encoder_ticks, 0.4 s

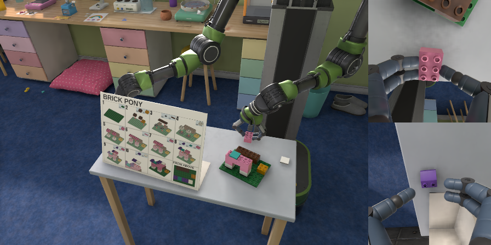R joints 47 24 62 -31 -57 -127, 443 -674 47, 0 0 -100, -2 100 0, 43, tips 0 -31 129, 12 29 131, -12 30 131. L joints -46 2 88 31 -63 126, 356 -132 28, 1 0 -100, -3 -100 0, 27, tips 0 22 129, 12 -22 131, -12 -22 130. Torso joints 643. Base. Camera 1244 -96 848, -72 -26 -65, -30 95 -5
2580,2317,2750,1699,1397,599,43,0,-31,129,12,29,131,-12,30,131,1528,2071,3044,2398,1334,3485,27,0,22,129,12,-22,131,-12,-22,130,643,0,0,2048

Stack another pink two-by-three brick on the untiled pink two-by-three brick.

2580,2317,2750,1699,1397,598,43,0,-31,130,12,29,131,-12,30,131,1580,2153,2990,2499,1071,3159,12,0,16,126,12,-16,129,-12,-17,129,643,0,0,2048
